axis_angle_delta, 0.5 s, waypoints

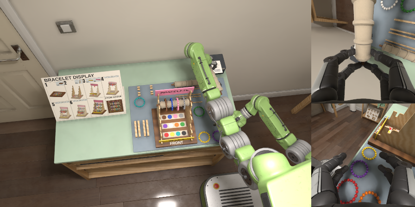R 374 190 92, -31 73 -61, 86 49 14, 78, tips 19 -47 147, 18 47 147, -18 47 147, -18 -47 147. L 710 226 224, 12 -47 -88, -17 86 -48, 29, tips 19 22 146, 18 -23 146, -18 -10 143, -18 9 143. Base. Camera -45 622 1474, 41 -6 -91, -12 -99 1

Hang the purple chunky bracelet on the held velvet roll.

right position: -1.4 1.0 -1.9; rotation: -0.56 0.83 0.01 7.9; gripper: 7.8; thumb: 0.0 0.0 0.0; index: 0.0 0.0 0.0; middle: 0.0 0.0 0.0; ring: 0.0 0.0 0.0
left position: 0.0 0.0 0.3; rotation: -0.41 0.35 0.85 3.5; gripper: 1.4; thumb: 0.0 -2.8 -1.3; index: 0.0 4.0 -2.1; middle: 0.0 2.6 -1.5; ring: 0.0 -2.7 -1.6
base: 0.0 0.0 0.0
